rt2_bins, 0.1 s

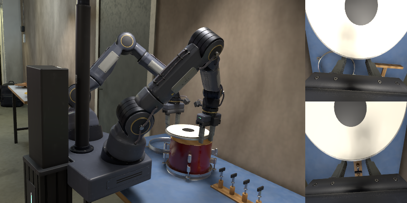R 457 -234 192, 0 4 -100, 99 -12 0, 52. L 483 -4 191, -2 -3 -100, -99 12 1, 53. Base. Camera -509 -883 575, 68 71 -19, 73 -68 6

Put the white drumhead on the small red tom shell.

0 130 125 125 128 128 128 135 130 125 125 128 128 128 133 128 128 128
